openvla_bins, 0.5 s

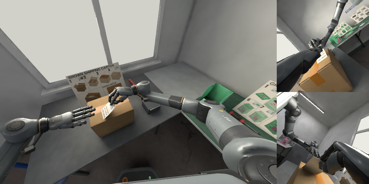R -151 64 543, -71 68 19, -60 -44 -67, 0, tips 16 40 123, 24 51 125, 6 54 124, -14 42 56. L -311 180 510, 37 46 81, -76 65 -1, 28, tips 58 -103 74, 33 -142 97, 6 -153 101, -22 -144 97. Base. Head -5 46. Camera 677, 0 -70 -72

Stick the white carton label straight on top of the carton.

139 143 153 126 128 128 1 128 128 128 128 128 128 128 128 128 128 128 128 152 136 154 128 128 128 75 128 128 128 128 128 128 128 128 128 128 128 128 128 128 128 128 128
